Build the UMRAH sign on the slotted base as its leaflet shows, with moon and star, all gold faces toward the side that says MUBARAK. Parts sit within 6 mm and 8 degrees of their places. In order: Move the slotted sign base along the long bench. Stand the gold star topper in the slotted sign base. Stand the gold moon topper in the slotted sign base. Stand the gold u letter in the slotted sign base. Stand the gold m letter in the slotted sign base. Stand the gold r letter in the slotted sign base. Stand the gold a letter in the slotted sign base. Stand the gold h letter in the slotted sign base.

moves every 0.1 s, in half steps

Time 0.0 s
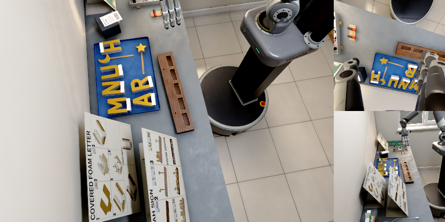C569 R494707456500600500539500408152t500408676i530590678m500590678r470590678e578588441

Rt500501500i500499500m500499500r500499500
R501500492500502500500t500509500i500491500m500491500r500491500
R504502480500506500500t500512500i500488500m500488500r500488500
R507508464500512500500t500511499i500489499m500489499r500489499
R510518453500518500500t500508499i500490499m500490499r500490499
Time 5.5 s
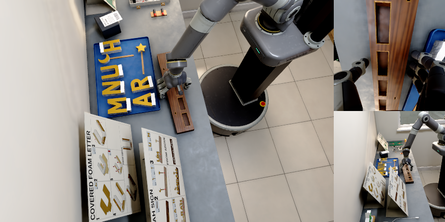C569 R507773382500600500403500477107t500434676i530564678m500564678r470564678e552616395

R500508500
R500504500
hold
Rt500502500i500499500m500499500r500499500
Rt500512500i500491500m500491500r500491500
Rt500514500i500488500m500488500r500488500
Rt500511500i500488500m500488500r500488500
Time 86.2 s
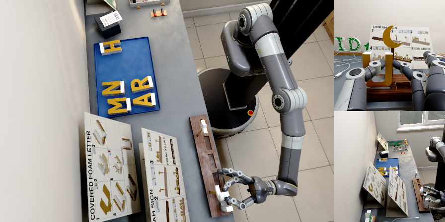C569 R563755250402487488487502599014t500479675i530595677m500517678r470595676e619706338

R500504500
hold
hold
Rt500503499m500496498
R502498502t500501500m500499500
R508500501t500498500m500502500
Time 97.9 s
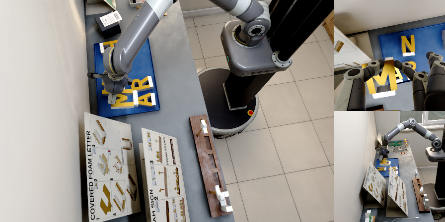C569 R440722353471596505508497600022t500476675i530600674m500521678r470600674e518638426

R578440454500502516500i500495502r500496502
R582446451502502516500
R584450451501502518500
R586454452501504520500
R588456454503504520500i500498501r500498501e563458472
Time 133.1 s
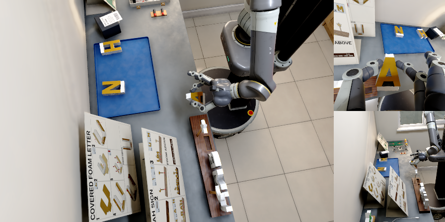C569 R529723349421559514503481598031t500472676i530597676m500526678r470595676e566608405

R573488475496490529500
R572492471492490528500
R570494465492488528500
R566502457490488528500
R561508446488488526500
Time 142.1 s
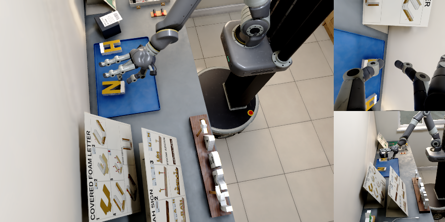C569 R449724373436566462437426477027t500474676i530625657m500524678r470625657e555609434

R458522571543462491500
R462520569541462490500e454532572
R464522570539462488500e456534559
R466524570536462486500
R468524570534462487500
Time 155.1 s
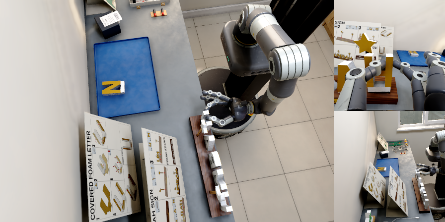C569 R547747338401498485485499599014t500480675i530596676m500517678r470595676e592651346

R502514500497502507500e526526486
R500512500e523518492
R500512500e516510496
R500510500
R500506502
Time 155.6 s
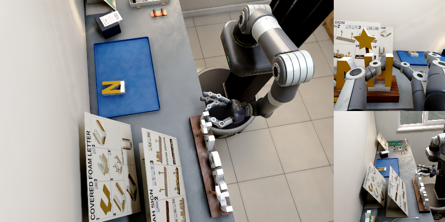C569 R547750338401496486486500599014t500480675i530596676m500517678r470595676e597656344

hold
hold
hold
R500504500
R500510500
R500512500
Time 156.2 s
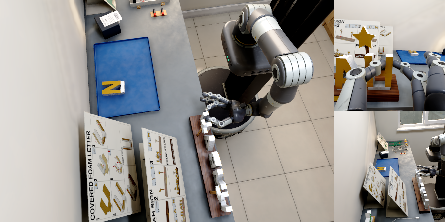C569 R547752338401496486486500599014t500480675i530596676m500517678r470595676e597657343

R500512500
R500510500
R500508500
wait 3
Rt500503499m500496499
R500500500t500499500m500499500
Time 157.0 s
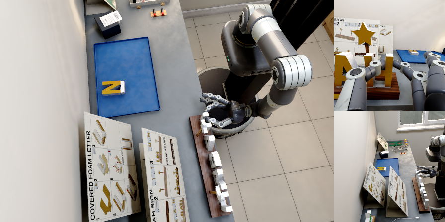C569 R547754338401496486486500599014t500480675i530596676m500517678r470595676e598659342

R508500501t500498500m500501500
R519500503t500497500m500503500
R533496505t500496500m500504500
R546490507t500495500i500508496m500506500r500508496e525498504
R558478509t500497500i500517490r500516491e530486510
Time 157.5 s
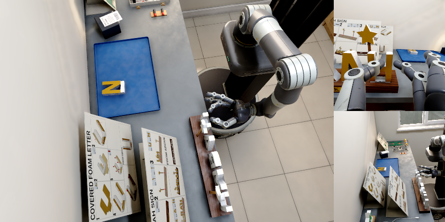C569 R554753339401496485485500599023t500475676i530597676m500522678r470596675e602659343

R566464510t500498500i500522486r500517491e539470518
R571454511i500519487r500516490e546464525
R573454511t500499500i500513490r500513490e547462527
R564460510i500508494r500511491e540470524
R552466508i500505496r500508493e532476521
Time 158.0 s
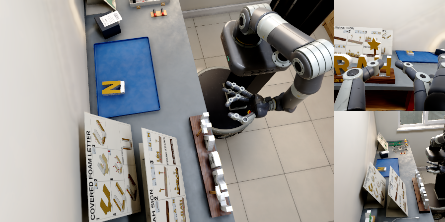C569 R573742342401496485485500599028t500473676i530622659m500525678r470619661e613649349

R537474506
R525484504r500503498
R512492502
R504498499500500502500
hold
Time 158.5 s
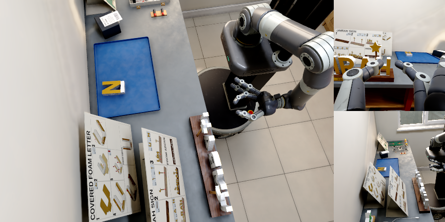C569 R579737343401496486486500599029t500473676i530625657m500525678r470625656e617646352

hold
hold
hold
hold
hold
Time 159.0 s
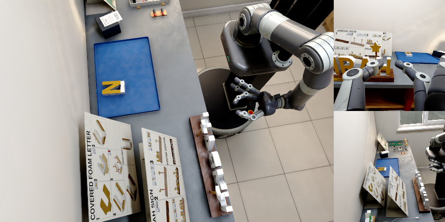C569 R579737343401495486486500599029t500473676i530625657m500525678r470625657e617646352

hold
hold
hold
hold
hold
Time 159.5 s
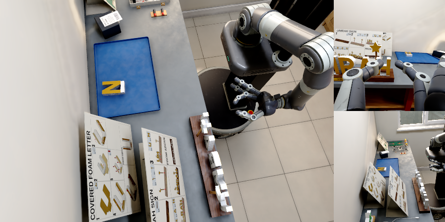C569 R579737343401495486486500599029t500473676i530625657m500525678r470625657e617646352

done
